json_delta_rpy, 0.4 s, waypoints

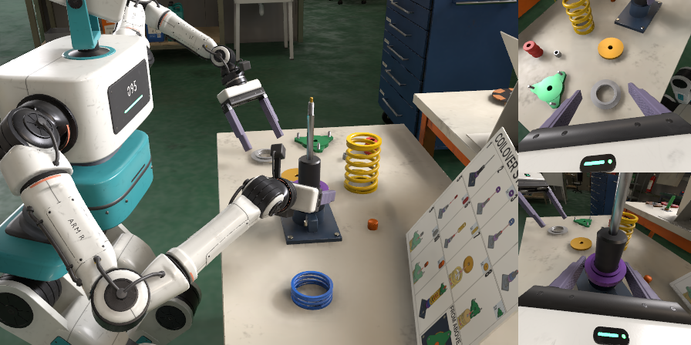R 507 66 75, 27 87 -42, 95 -30 0, 89. L 354 379 53, 49 -37 -79, -60 -80 0, 112. Base. Camera 574 -985 670, -15 87 -46, 99 16 -2

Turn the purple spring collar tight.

{"right": {"position": {"x": 4.9, "y": -6.2, "z": -0.8}, "rotation": {"roll": 0.0, "pitch": 0.1, "yaw": 0.1}, "grip": 0.69}, "base": {"forward": -0.1, "left": 0.0, "turn_left": 0.0}}
